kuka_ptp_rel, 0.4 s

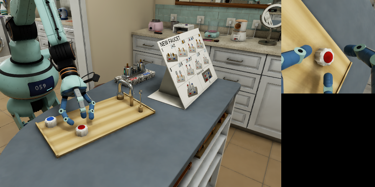R joints 9 34 108 31 -16 40, 612 -147 901, 65 -27 -71, 0 -93 36, 62, tips 0 -39 146, 34 19 147, -34 19 146. Torso joints 266. Camera 1140 -494 1292, -55 70 -45, 79 62 0

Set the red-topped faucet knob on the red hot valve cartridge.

PTP_REL {A1 1.54, A2 3.12, A3 -3.55, A4 -4.55, A5 0.94, A6 3.08}
GRIP(61.4)
